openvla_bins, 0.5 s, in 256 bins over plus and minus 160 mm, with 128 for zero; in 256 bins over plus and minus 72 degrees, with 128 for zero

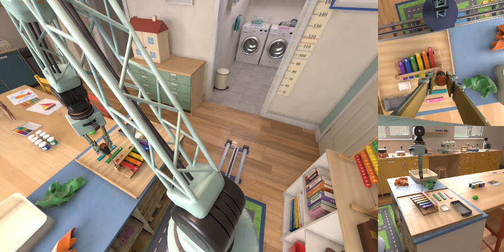R -448 118 804, 0 72 69, -71 49 -51, 32. Camera 1648, 0 -72 -69

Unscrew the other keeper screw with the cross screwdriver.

129 127 129 128 73 75 1
